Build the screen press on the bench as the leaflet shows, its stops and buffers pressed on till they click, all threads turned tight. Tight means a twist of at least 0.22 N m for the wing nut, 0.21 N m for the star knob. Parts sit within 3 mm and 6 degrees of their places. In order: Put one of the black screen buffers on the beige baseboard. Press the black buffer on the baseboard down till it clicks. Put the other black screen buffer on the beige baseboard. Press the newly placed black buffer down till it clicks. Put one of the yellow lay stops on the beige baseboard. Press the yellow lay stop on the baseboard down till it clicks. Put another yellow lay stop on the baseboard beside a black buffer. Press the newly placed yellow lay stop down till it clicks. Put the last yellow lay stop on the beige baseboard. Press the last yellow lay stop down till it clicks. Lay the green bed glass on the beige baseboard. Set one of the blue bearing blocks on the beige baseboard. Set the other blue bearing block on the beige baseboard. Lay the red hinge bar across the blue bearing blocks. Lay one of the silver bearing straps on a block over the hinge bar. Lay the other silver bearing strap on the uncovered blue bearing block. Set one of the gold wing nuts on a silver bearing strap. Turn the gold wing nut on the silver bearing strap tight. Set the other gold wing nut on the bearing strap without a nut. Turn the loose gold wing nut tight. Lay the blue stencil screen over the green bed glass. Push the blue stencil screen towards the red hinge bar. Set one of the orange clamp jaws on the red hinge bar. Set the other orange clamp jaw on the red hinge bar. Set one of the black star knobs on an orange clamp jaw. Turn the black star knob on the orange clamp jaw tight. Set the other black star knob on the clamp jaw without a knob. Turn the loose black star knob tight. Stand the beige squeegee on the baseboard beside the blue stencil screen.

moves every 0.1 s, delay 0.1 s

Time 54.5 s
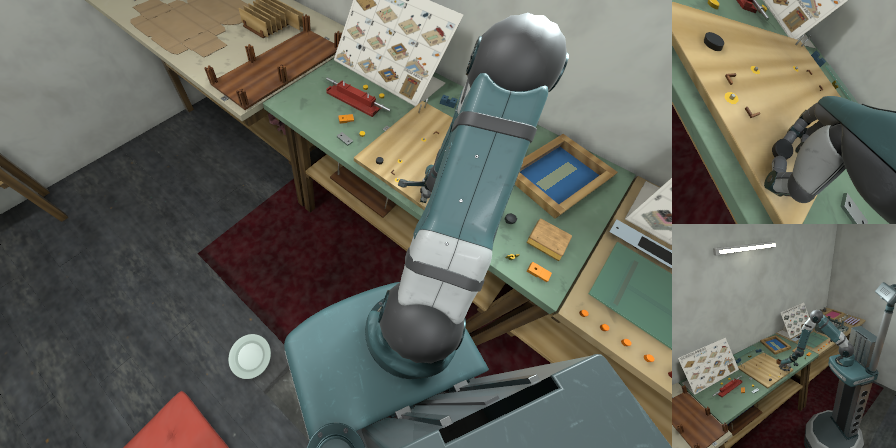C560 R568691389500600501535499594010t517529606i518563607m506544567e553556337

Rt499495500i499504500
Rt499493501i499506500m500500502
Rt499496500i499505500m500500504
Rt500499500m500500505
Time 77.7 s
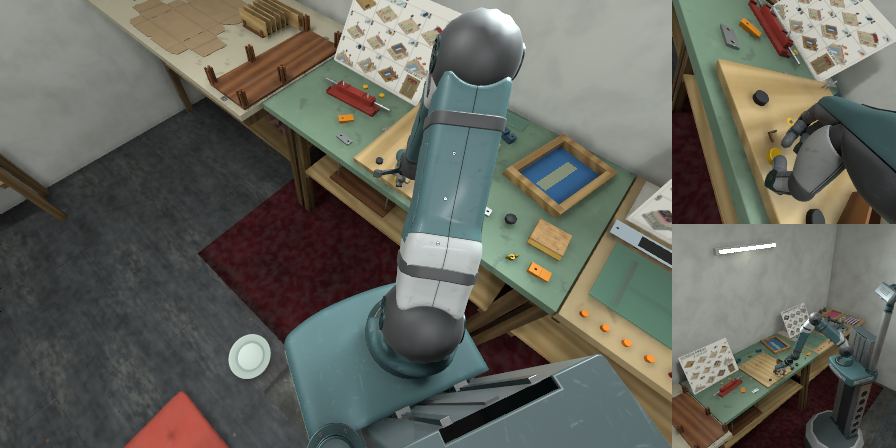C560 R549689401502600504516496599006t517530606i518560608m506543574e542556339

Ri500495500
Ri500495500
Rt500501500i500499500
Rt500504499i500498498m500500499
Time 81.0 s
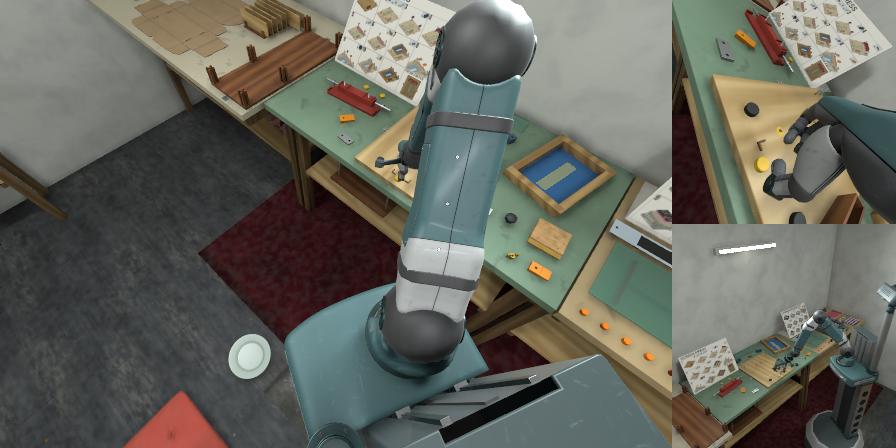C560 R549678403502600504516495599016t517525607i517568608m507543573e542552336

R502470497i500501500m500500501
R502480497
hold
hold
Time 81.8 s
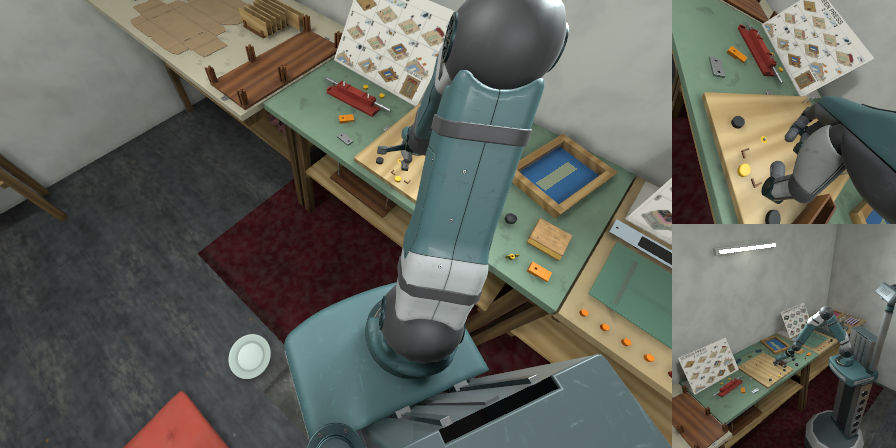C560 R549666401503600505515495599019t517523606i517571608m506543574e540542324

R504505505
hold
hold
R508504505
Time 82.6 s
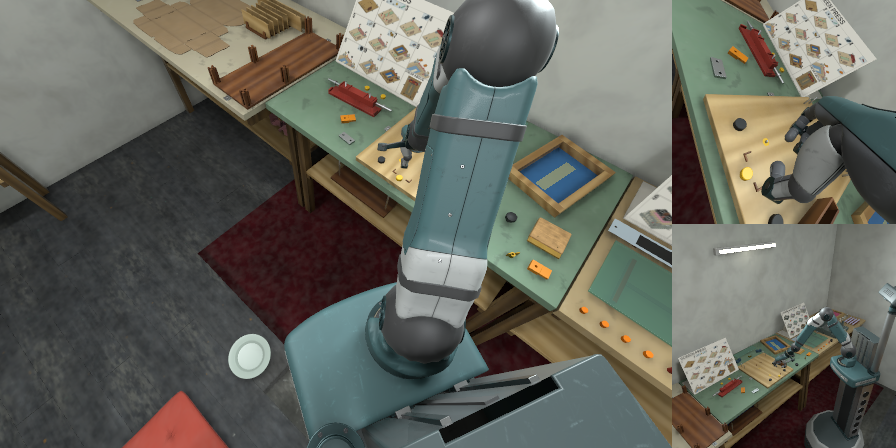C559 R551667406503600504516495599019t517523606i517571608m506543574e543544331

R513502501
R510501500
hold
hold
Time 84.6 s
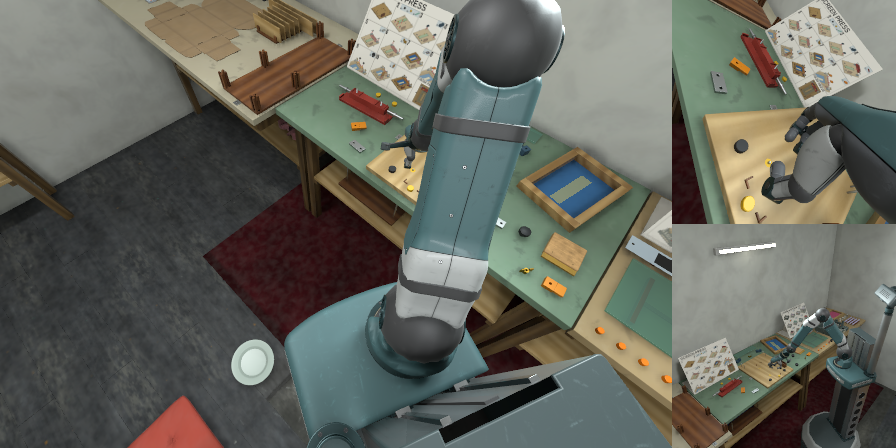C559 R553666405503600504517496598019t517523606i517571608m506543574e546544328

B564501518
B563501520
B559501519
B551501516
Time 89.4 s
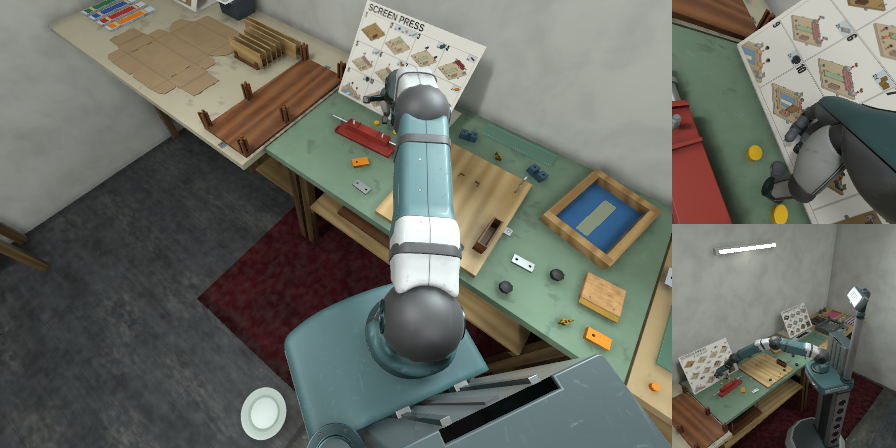C560 R542687467500600500508500600019t517523606i517571608m506543574e537595359

hold
hold
hold
R498499499500499500500
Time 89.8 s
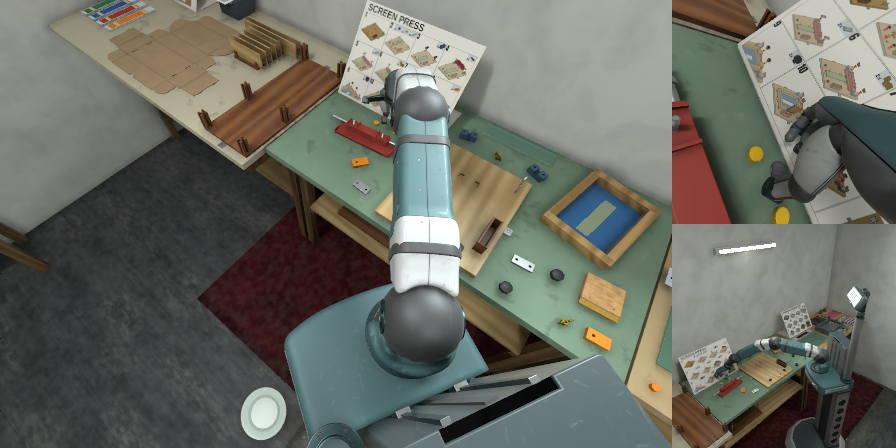C560 R541688467500600500508500600019t517523606i517571608m506543574e537596359

R496498498
R496499498500499500500
hold
hold
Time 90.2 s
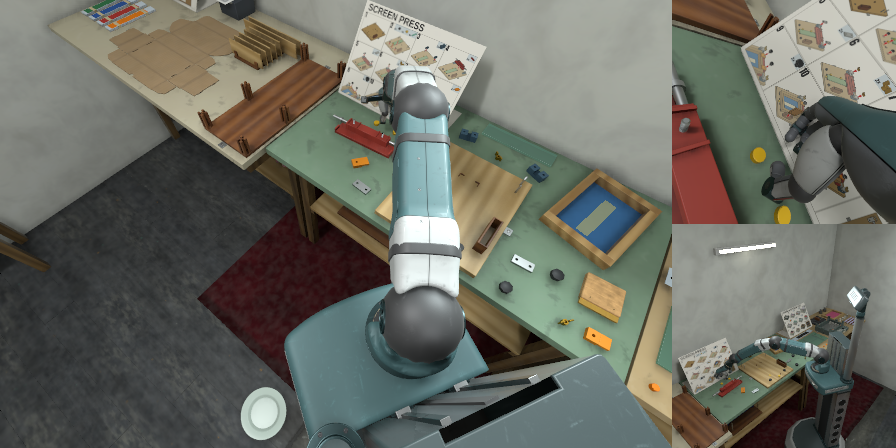C560 R540687466500600500507500600019t517523606i517571608m506543574e536595359

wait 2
R500501500
R500500499
hold
R500500500
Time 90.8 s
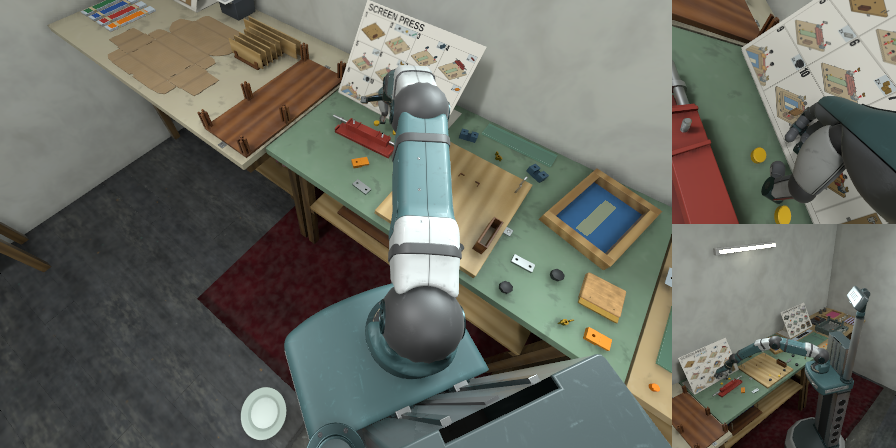C560 R540687466500600500507500600019t517523606i517571608m506543574e536594359

hold
hold
R496509501500499500500
R492517501
R493521501500499500500
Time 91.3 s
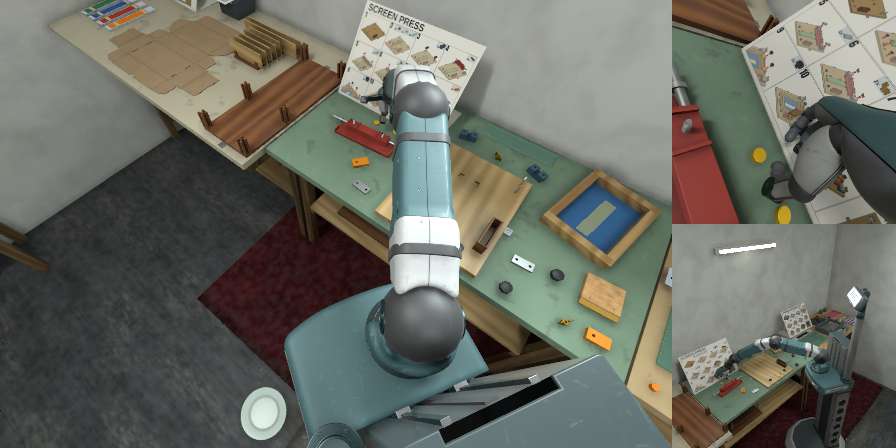C560 R539687466500600500507500600019t517523606i517571608m506543574e536594359

R496520500
R498517500
R499515500
R500509501
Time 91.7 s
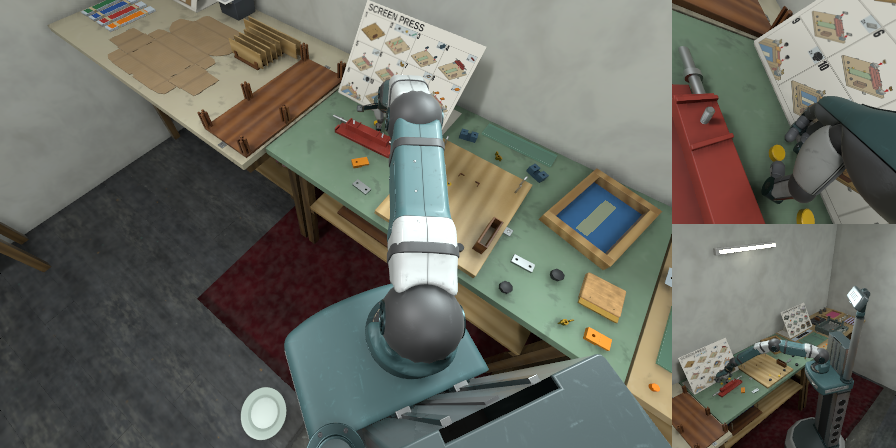C560 R537695465500600500506500600019t517523606i517571608m506543574e535600360

R500505501
R500503500
hold
R500503500500500500500t501505500i501496501
hold
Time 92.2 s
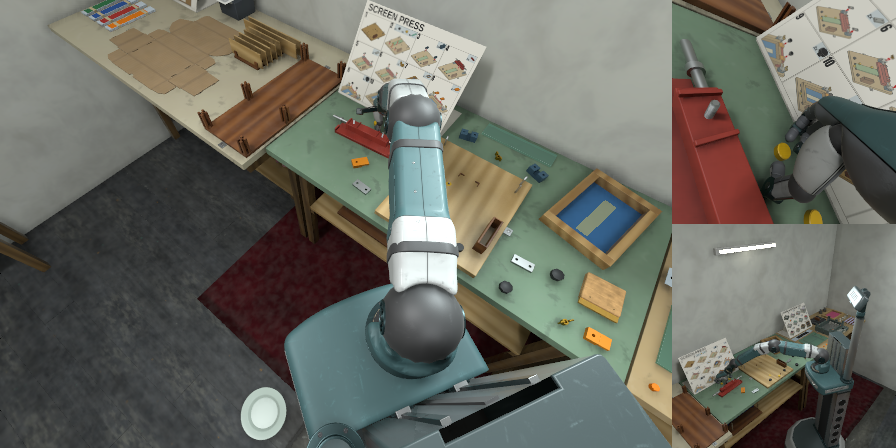C560 R537697466500600500506500600019t517523606i517570607m506543574e535601360

Ri500496500
Ri500495500
Rt500501500i500495500
Rt500502500
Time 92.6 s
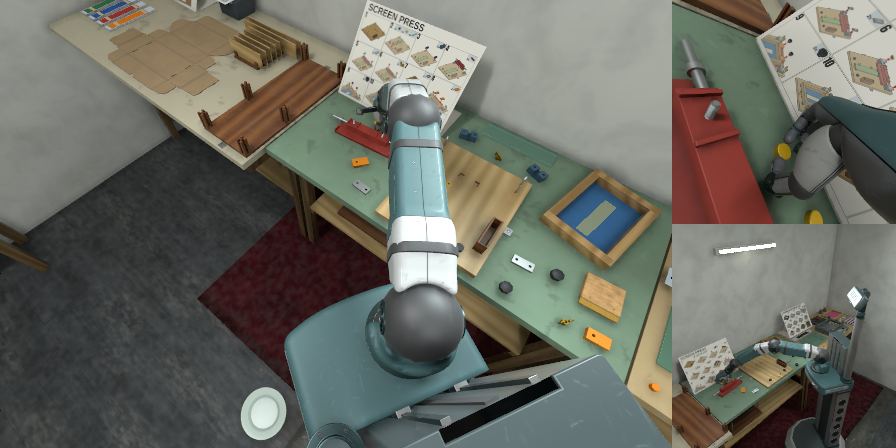C560 R537697466500600501506499600012t517528606i517566607m506543574e535601360

Rt500503500i500496500
Rt500503500i500496501
Rt500499500i500499500
Rt500501499i500498499m500500498
Rt500502498m500500497
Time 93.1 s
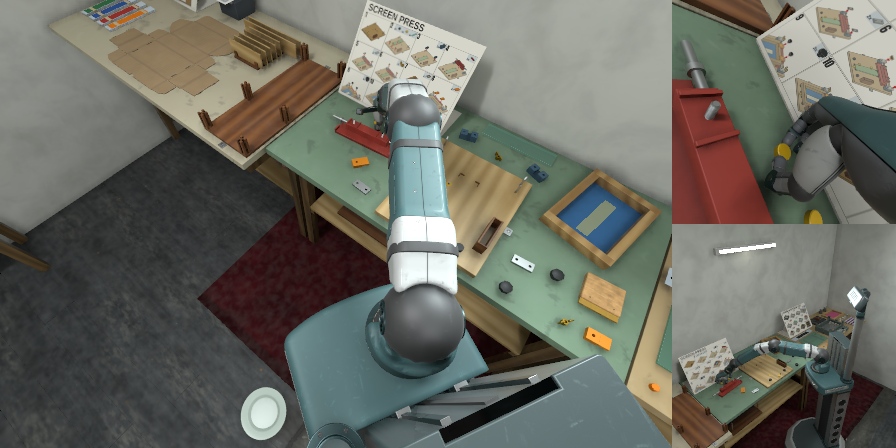C560 R537697466500600501506499600008t517529607i518561608m506543574e535601360

Rt501504499i501497499m500500497
Rm500500497
Rm500500497
Ri500496499m500500497
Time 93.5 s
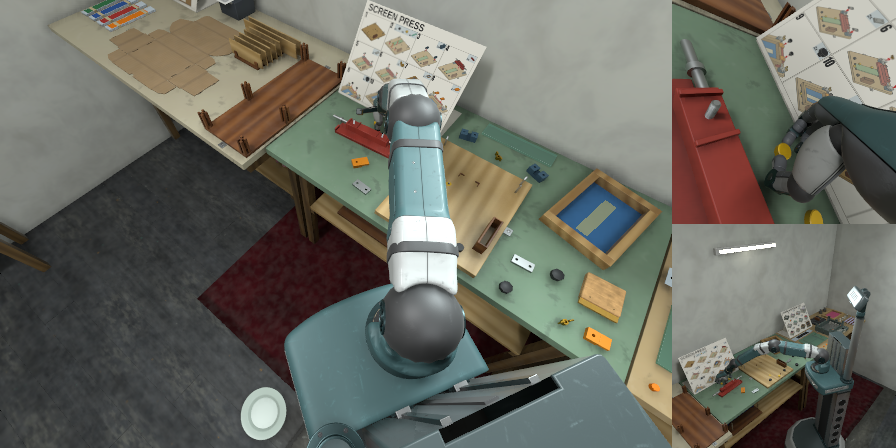C560 R537697466500600501506499600007t518530606i518561607m507543571e535601360

R500501500m500500497
R501492501
R502482499m500500497
R508475489500501500500
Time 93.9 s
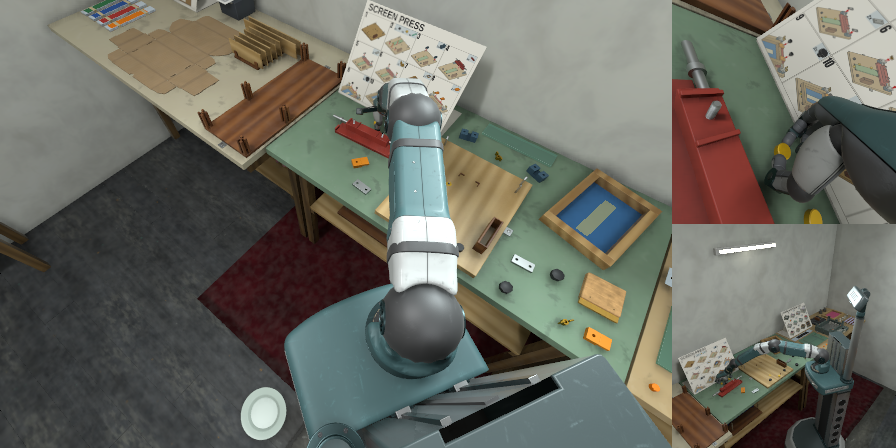C560 R537696465500600500506500600007t518531606i518561608m507544567e535600360

R514475478500502500500
R521479466500504500500m500501499
R525484458500505500500
R526488453499505500500
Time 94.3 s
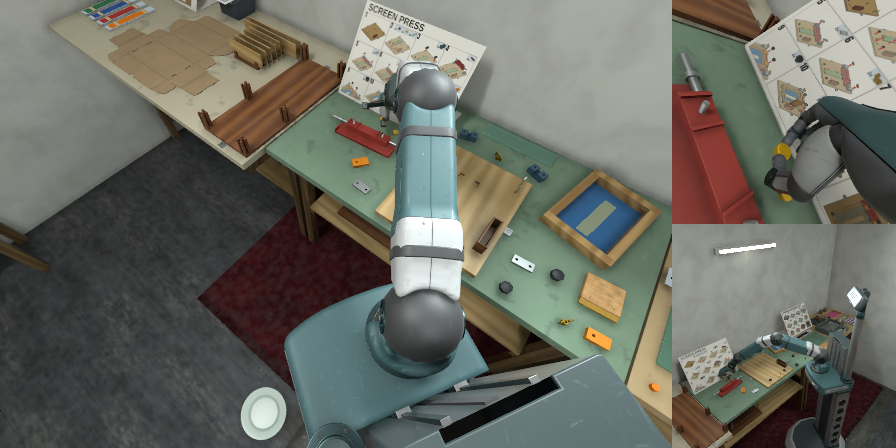C560 R542686457500600501509499600007t518531607i518561608m507544565e537584356

R525491451499505500500
R524494450499505500500
R523495449499505500500
R521497448499505500500
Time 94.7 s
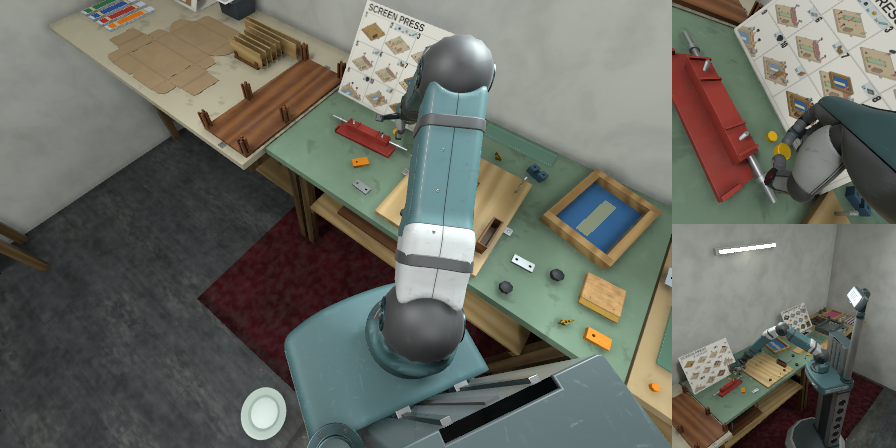C560 R552681437500600502516498599007t518531607i518561608m507544565e541567346

R520498448499505500500
R519499448499505500500
R517500447499506500500
R515502446499506500500
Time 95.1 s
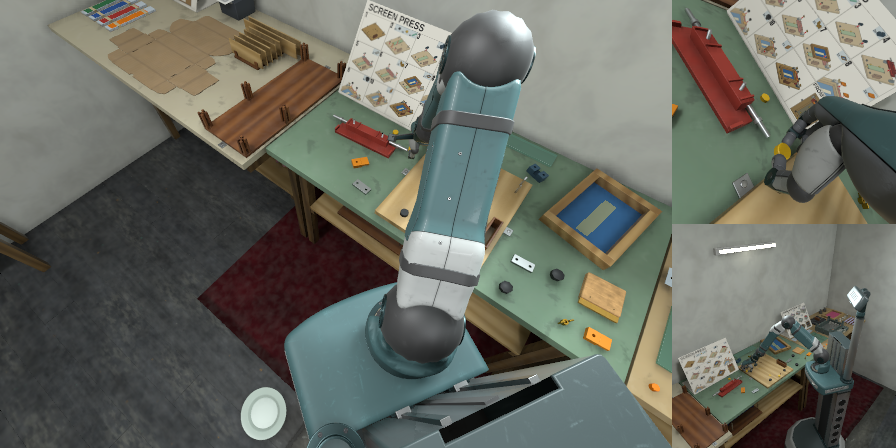C560 R559679415500600502523498597007t518531607i518561608m507544565e545556337

R513503446499506500500
R511505447499505500500
R510508447499506500500
R509512449499506500500
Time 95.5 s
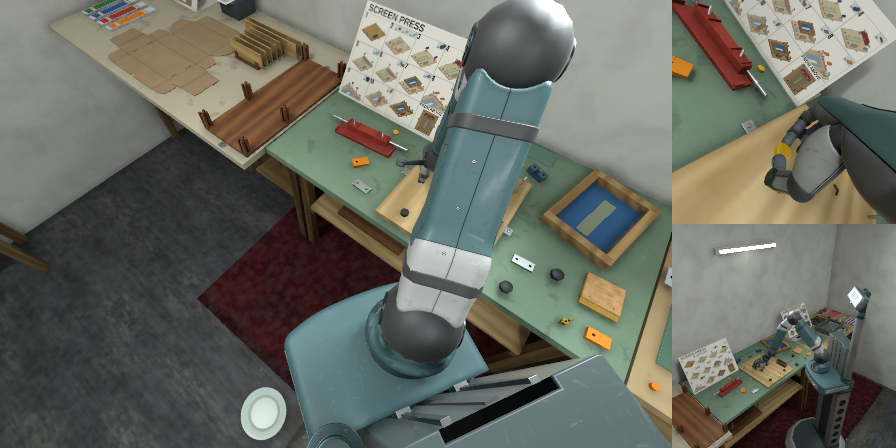C560 R564679393500600502531498595007t518531607i518561608m507544565e548548329

R508516454499505500500t499502499
R507519467499504500500
R506520481
R507515494
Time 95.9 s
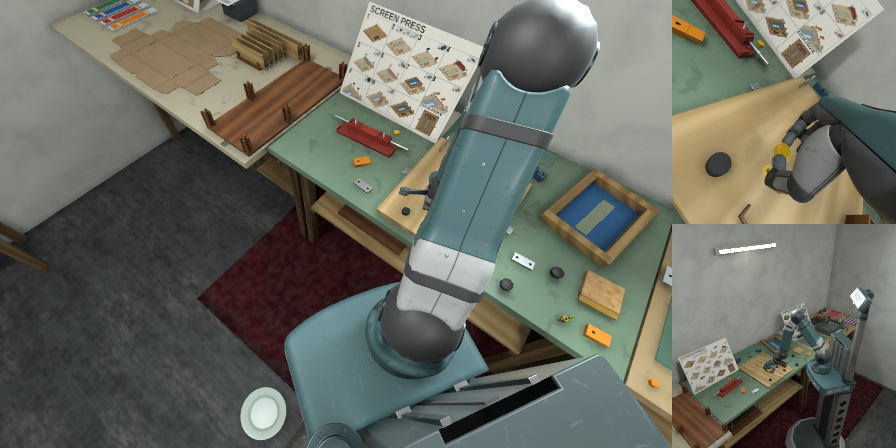C559 R568683377501600502538498592007t518531607i518561608m507544565e554548331

R508509501
R508505503499500501500
hold
hold
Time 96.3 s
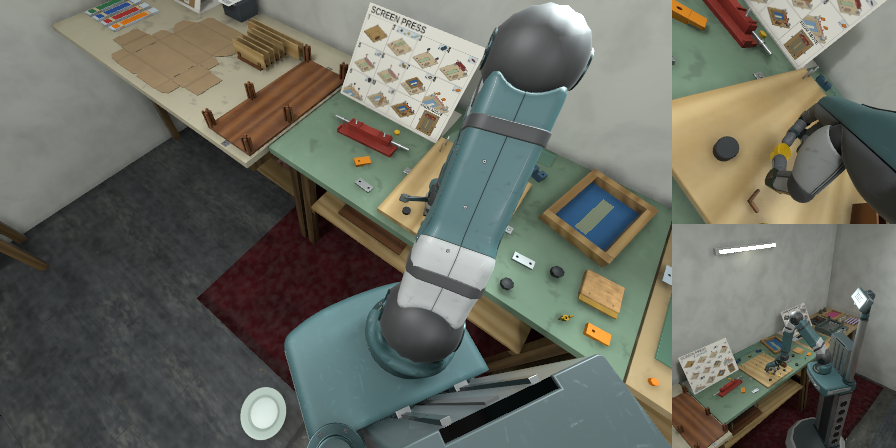C559 R569687376501600501539499592007t518531607i518562608m507544565e556551334

R506501498500501500500
R507502499
R506502499
hold
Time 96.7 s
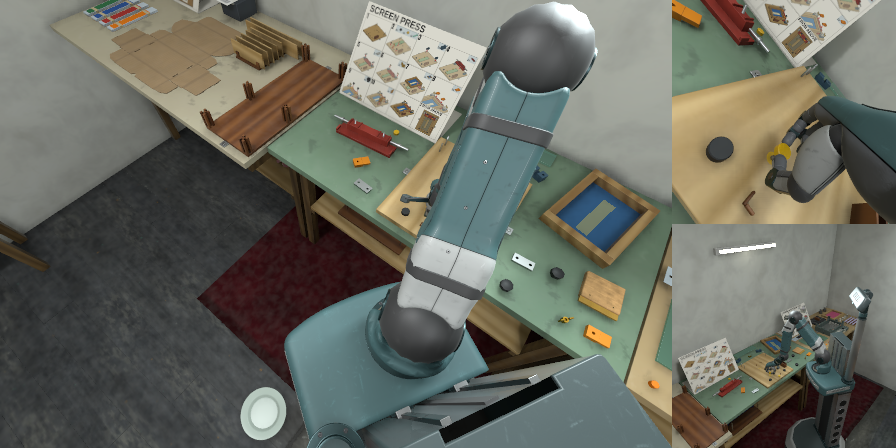C560 R569687374500600501540499592007t518531607i518562608m507544565e555550331

hold
hold
R502502500499500501500
hold
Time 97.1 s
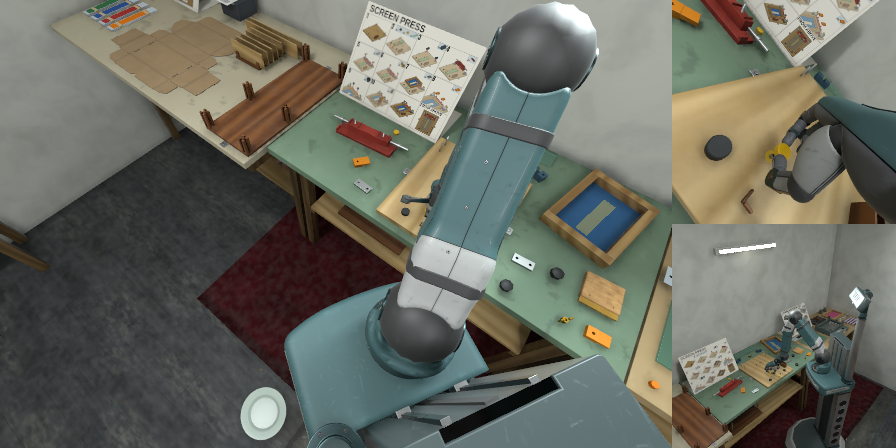C560 R569687374501600501540499592007t518531607i518562608m507544565e555550331

R503504501
R504508502500501501500
R504510502
R504511502
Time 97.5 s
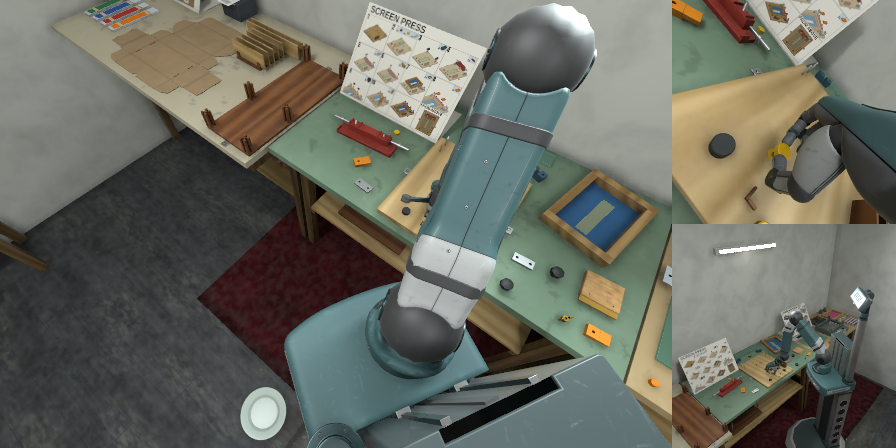C559 R570688375500600500541500591007t518531607i518562608m507544565e557551334

R505509502
hold
hold
hold
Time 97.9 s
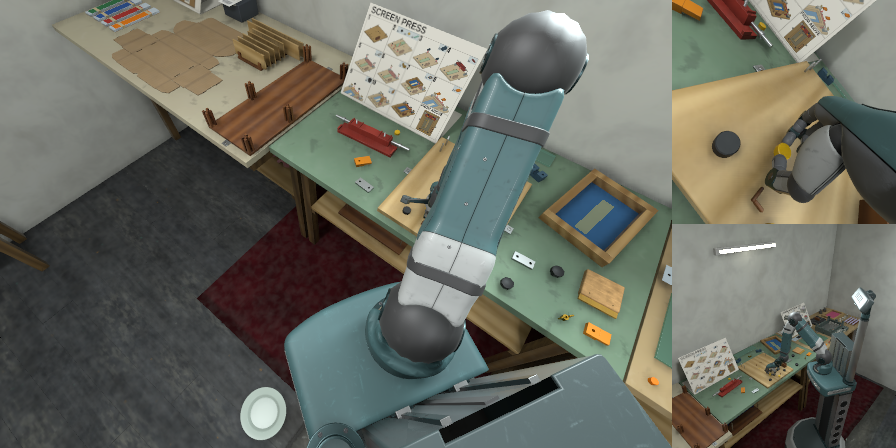C559 R570690376500600500541500591007t518531607i518562608m507544565e559554338

hold
hold
hold
R505501499
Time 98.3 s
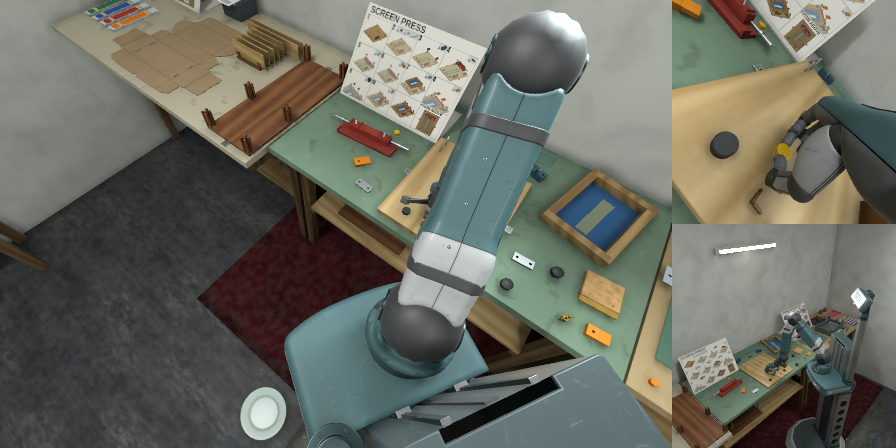C559 R570691376499600500541500591007t518531607i518561608m507544565e558554336

R506501499
hold
R504502499500500500500
hold
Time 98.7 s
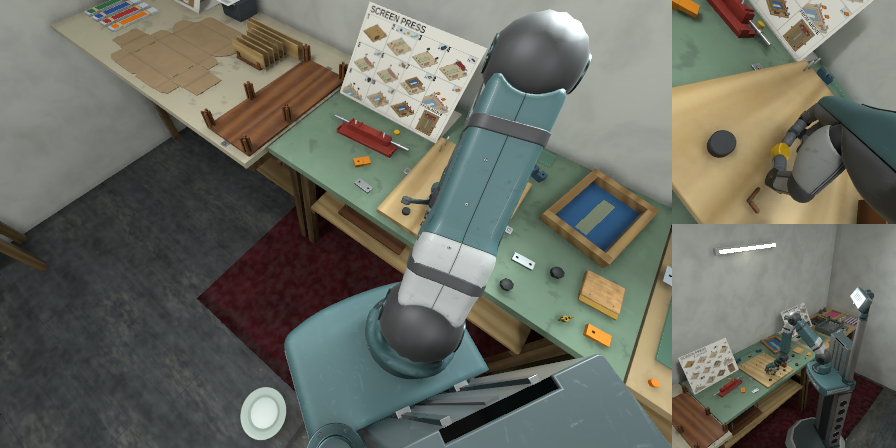C559 R570690375500600500541500591007t518531607i518561608m507544565e558553335

hold
R504498500
R504495500
R504496501
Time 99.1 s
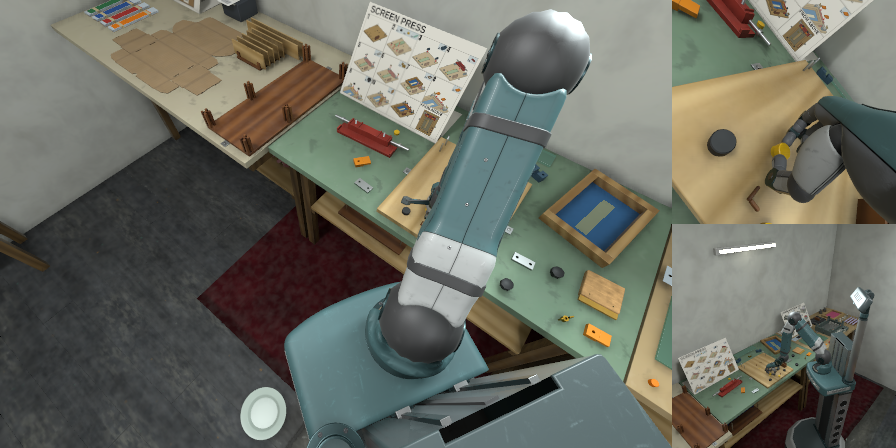C559 R570690375500600500541500591007t518531607i518561608m507544565e558553335

hold
hold
hold
R504502500
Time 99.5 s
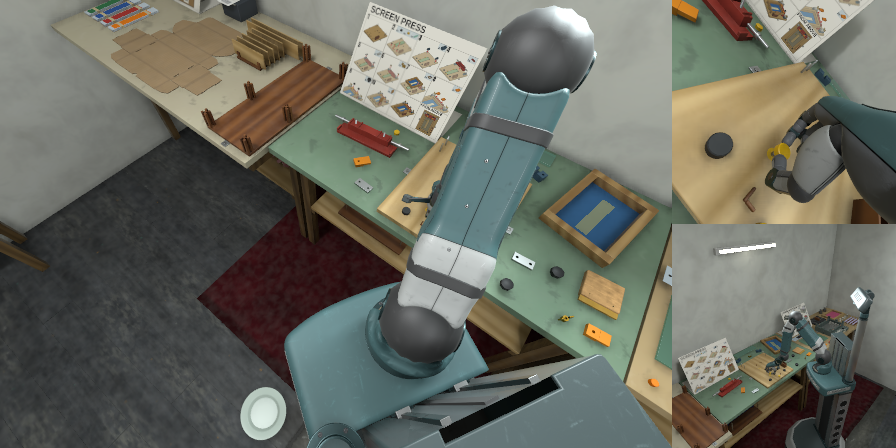C559 R571688375500600500541500591007t518531607i518561608m507544565e558552334

hold
R504504501500499500500
R504506501501499499500
R504507501
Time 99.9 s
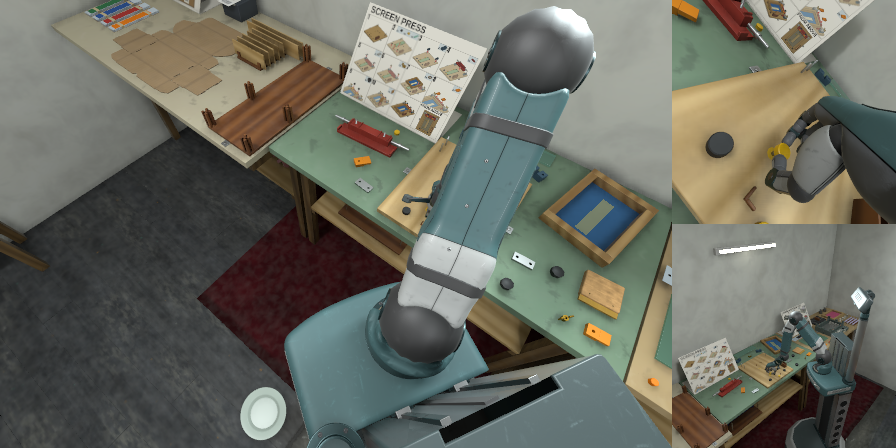C559 R571689376500600500541500591007t518531607i518561608m507544565e558552335

R505507501
hold
hold
Rt499501499i501495497
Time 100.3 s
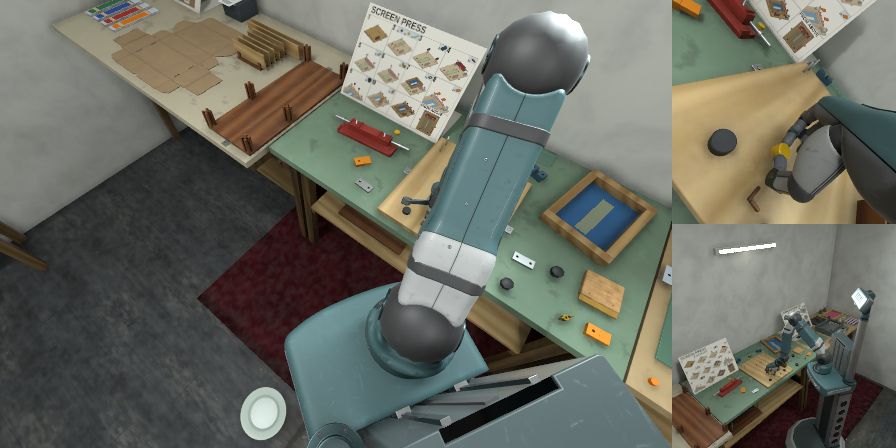C559 R571690376501600501540499591007t518531607i518561608m507544565e559554337

hold
R504502500
hold
R504502500
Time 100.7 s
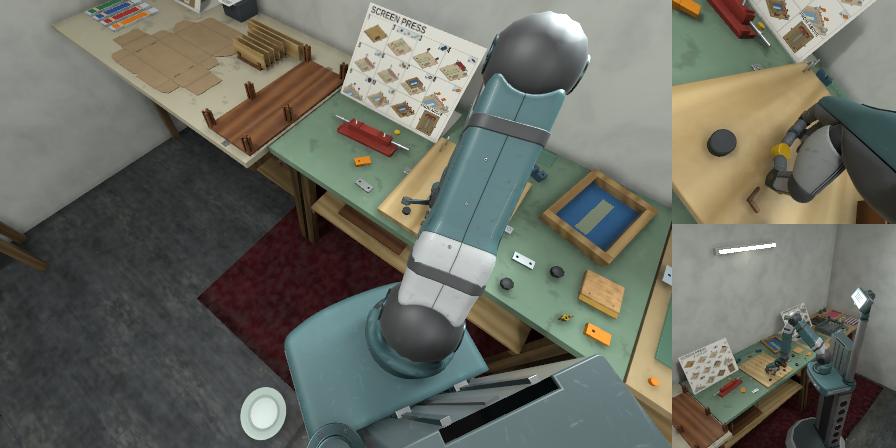C559 R571690376501600501540499591007t517531607i518561607m507544565e559554337

hold
R504503500
hold
hold
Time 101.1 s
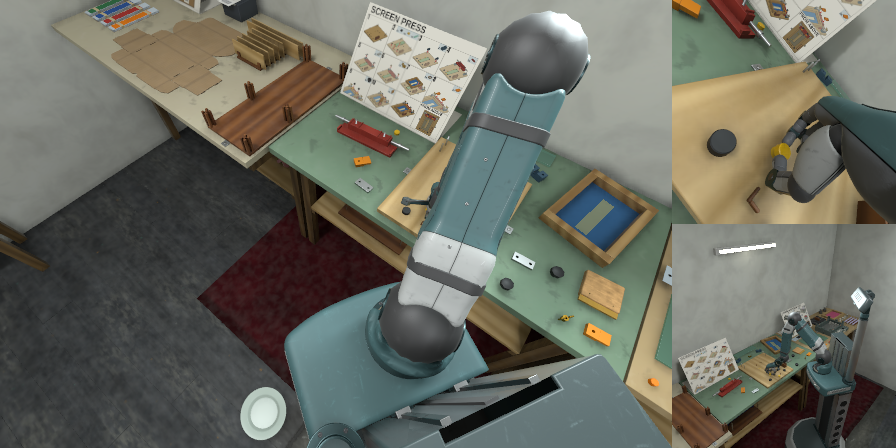C559 R571691376501600501540499591007t517531606i518561607m507544565e559554337

R504502500
R504503500
R504504500
R504505500
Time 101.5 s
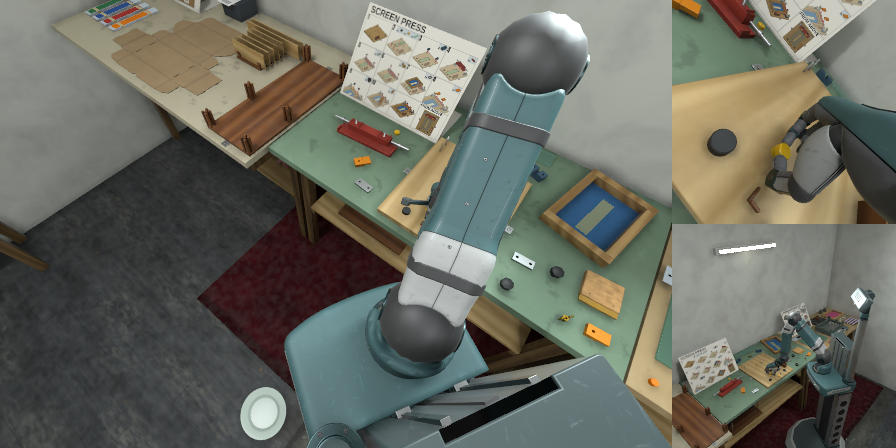C559 R571691376501600501540499591007t517531606i518561607m507544565e559554337

hold
hold
hold
Ri501498499
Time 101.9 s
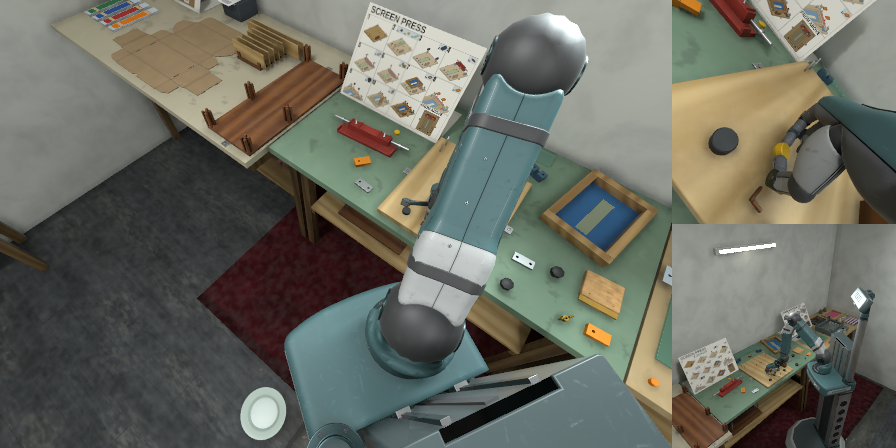C559 R571691376501600501540499591007t517531606i518561607m507544565e559555337

Rt499500500i500499500
Rt500498500i500502500
R504502501t500495501i499504500
Rt499495500i499504500
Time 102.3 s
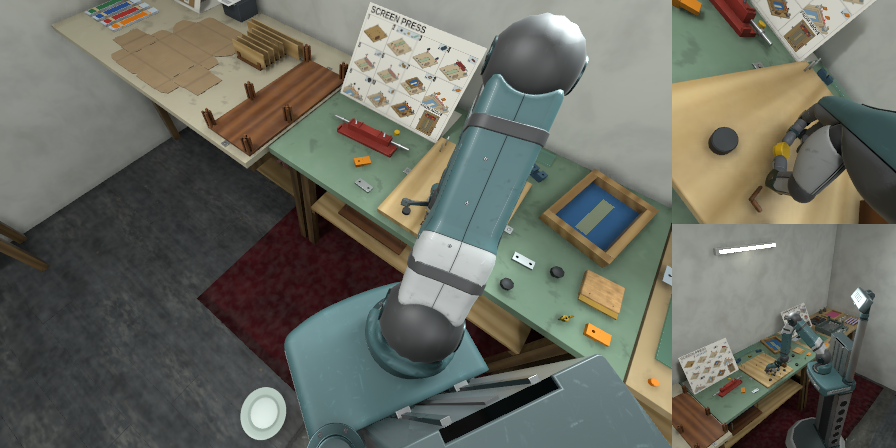C559 R571691376501600501540499591008t517530607i518562607m507544565e559554337

Rt500497500
Ri500503500m500499504
Rm500500506
R504498500m500500506
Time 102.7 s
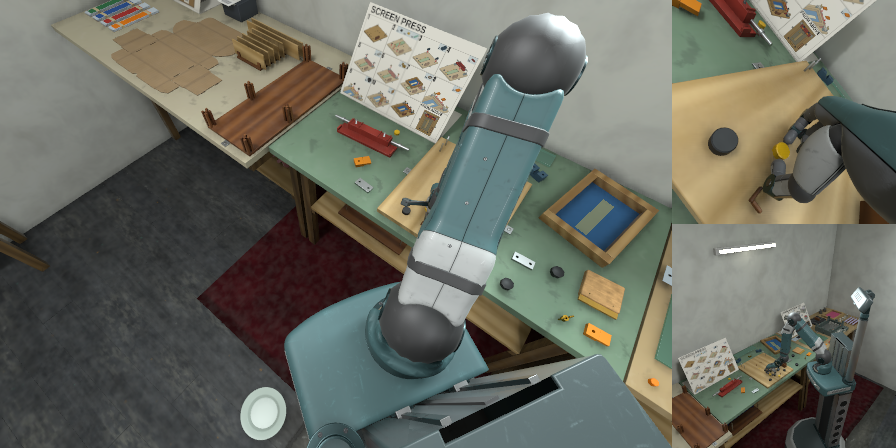C559 R571692376501600501540499591015t517526607i517566607m507544565e559555338

R504492500m500500505
R504491500m500499504
hold
R503500499
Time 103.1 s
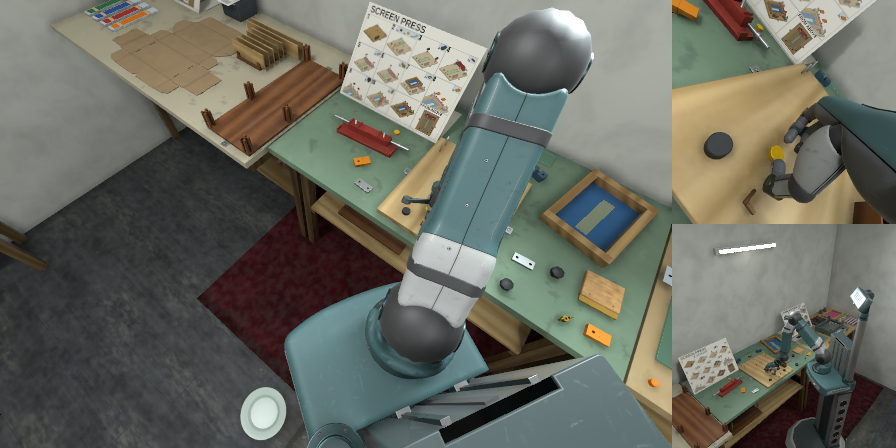C559 R571689375501600501540499591015t517526607i518568607m507544573e557552334

hold
hold
Rt501505500i500496501
hold
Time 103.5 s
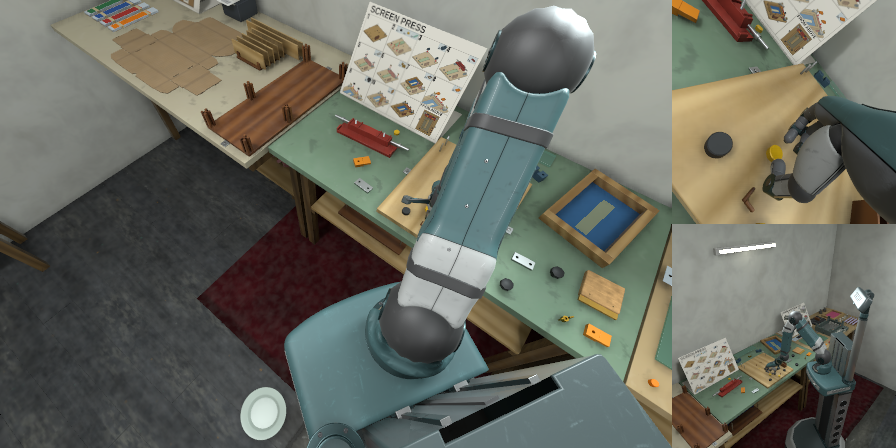C559 R570688375501600501540499591015t517526607i518568607m507543574e557552334

Ri500495501
Ri501495500
Rt500502500i501494500
Rt500498500i501494500
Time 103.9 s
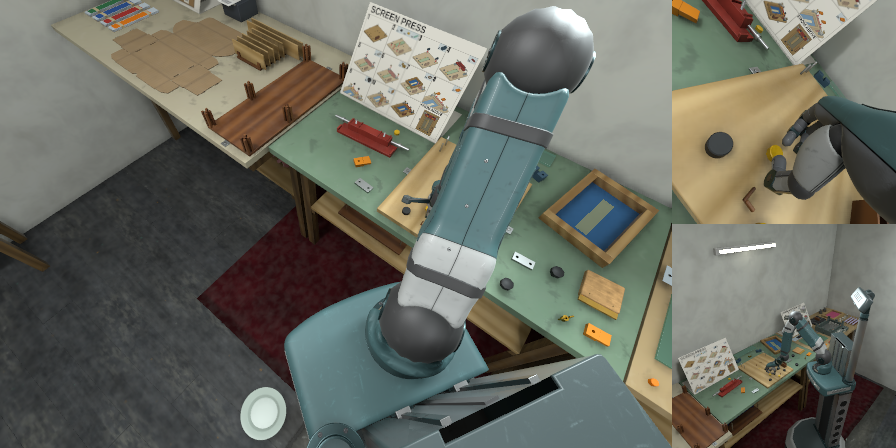C559 R571688375501600501540499591007t518531607i518563608m507543574e558552335

Rt499496500i500494500
Ri500494500
Ri501494500
Rt500502499i500499498
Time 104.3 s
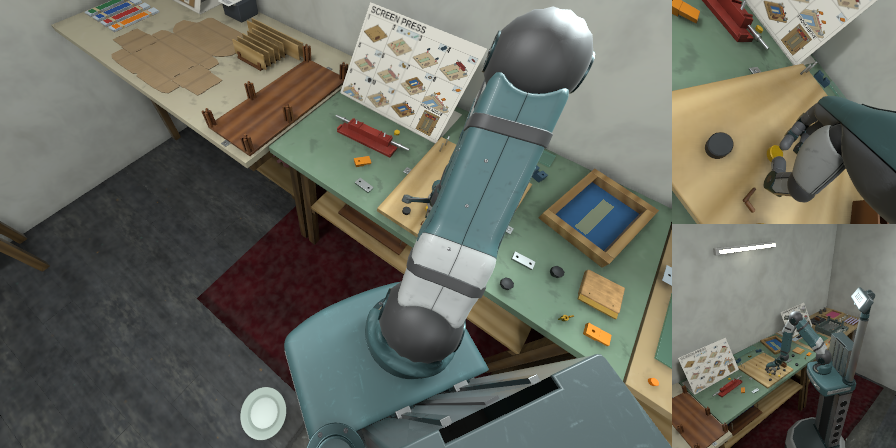C559 R571688376501600501540499591006t517528607i519555609m507543574e558552336

Rt501506498i501498497m500500498
Rt500505500i500498500m500501500
Rt500504500i500498501
Rt500504501
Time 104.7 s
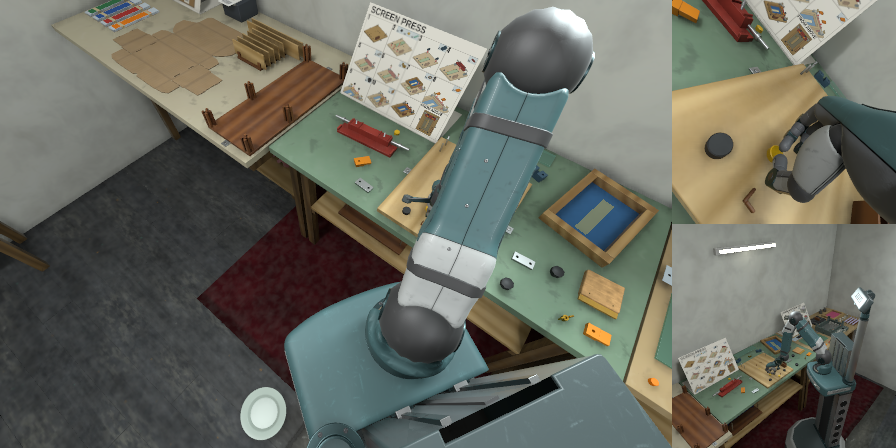C559 R571688376501600501540499591000t518532606i519552607m507543573e558552336

Rt500505500
Rt500505500
Rt500504500
Rt500505500
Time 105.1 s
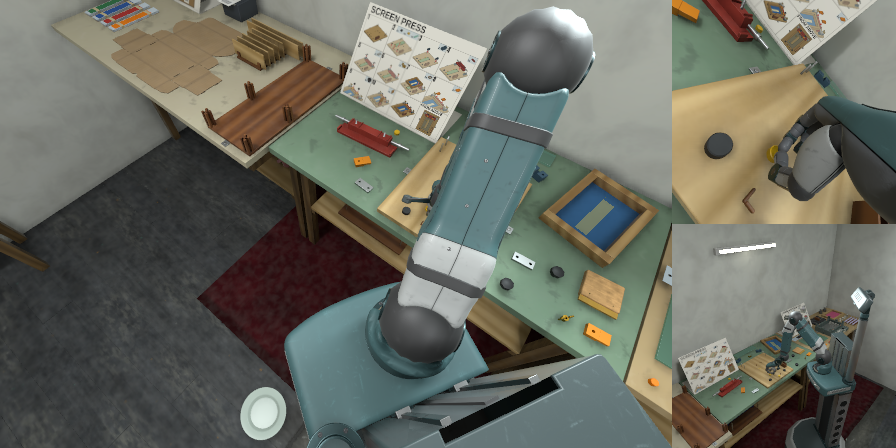C559 R571688376501600501540499591000t518537606i519551608m507544574e558552335

Rt500505500
Rt500500499
Rt501501498i501497498m500500499
R503503500t501502498m500500497
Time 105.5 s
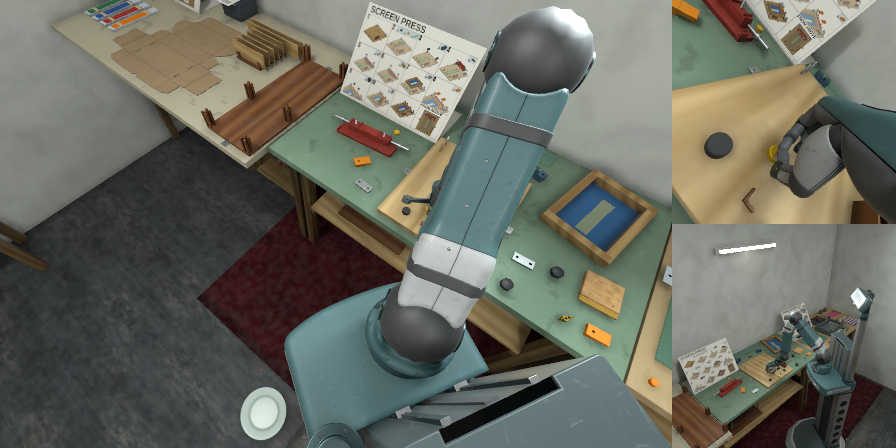C559 R571688375501600501540499591000t517540607i519552608m507544574e558552335

R502505500
R501507500t500502499i500498499m500500497
R502508501m500500497
R503510500t500503499i500497499
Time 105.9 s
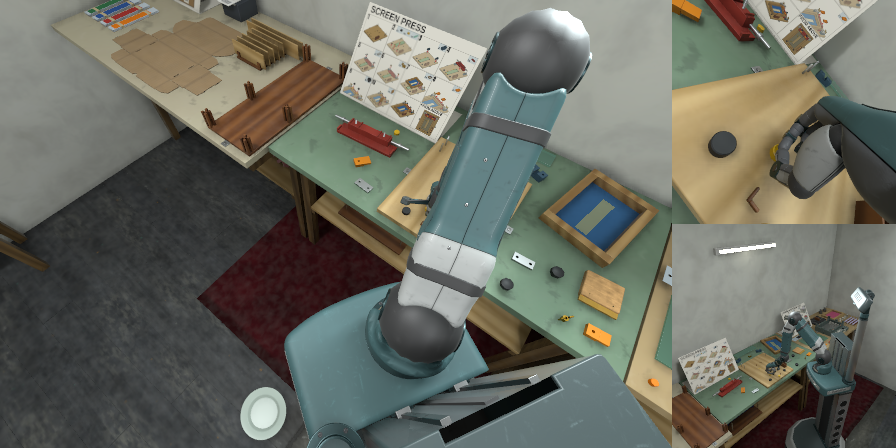C559 R570689375501600501540498592000t518540606i520551607m507544570e558553336

R504512500m500500497
R504512500m500500497
R505512500m500500497
hold
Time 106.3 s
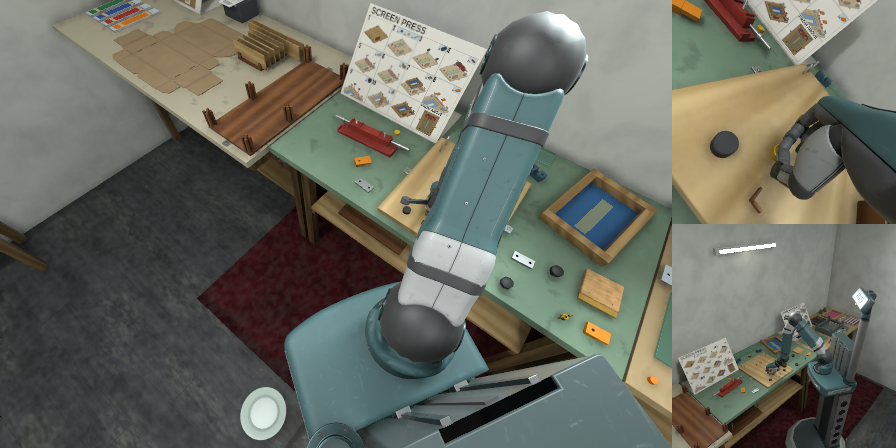C559 R571690377501600502540498591000t517540605i520550606m507544567e559554339

hold
R505503500
R505495502499499500500t501499501i500503501m500500501
R504492513499497500500t500492501i498513501m500498504
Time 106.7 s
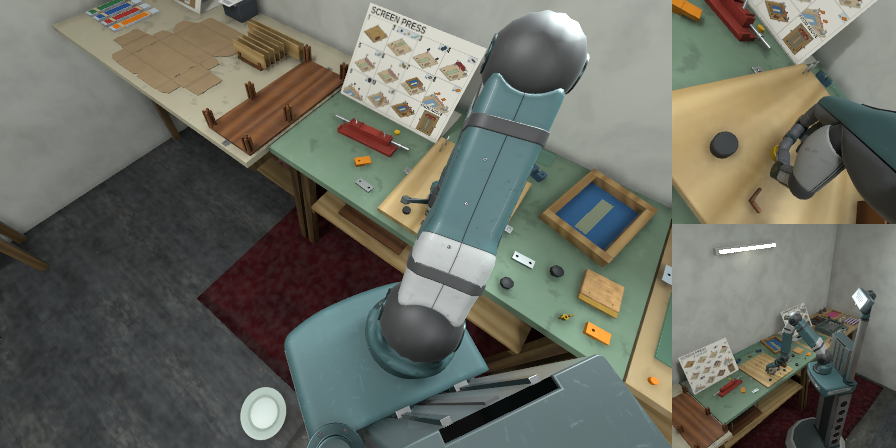C559 R571689377501600501540498591000t517540606i519550607m507544565e559553338

R502492526500496500500t499486501i498517500m499499507
R499495541500495500500t499486500i498516500m499500507
R497497552500494501500
R496498557500494501500m500501503
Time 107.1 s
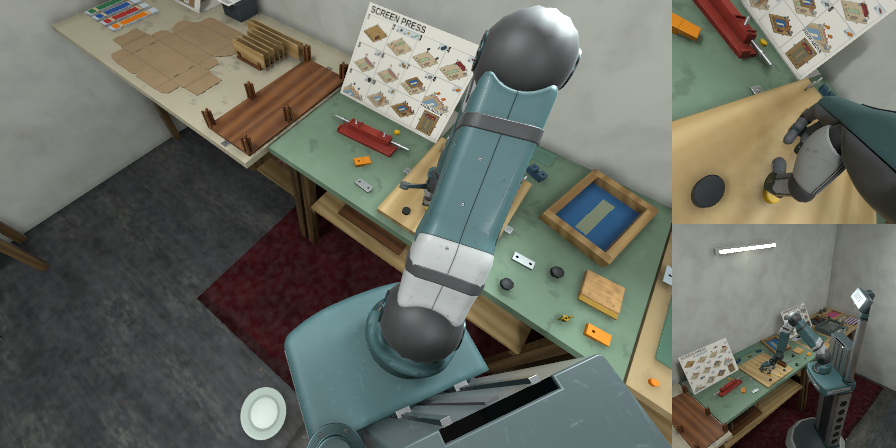C559 R569686389501600501535499594014t517526606i517568607m506543573e555552337

R496499557500494501500t500498500
R496499558500494500500
R496500558500495500500
R497500558500495501500
